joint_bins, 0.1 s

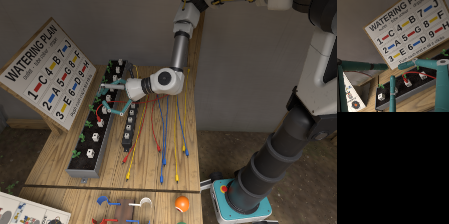R joints 70 50 -119 107 -21 -71 -85, 686 -235 245, 94 -14 -32, -35 -42 -84, 30, tips 0 -22 167, 18 11 167, -18 10 167. Torso joints 528. Base. Camera 473 331 786, -8 -65 -76, -99 11 1

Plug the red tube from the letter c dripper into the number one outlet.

127 146 127 133 112 151 138 43 128 128 128 128 128 128 128 128 128 128 128 128 128
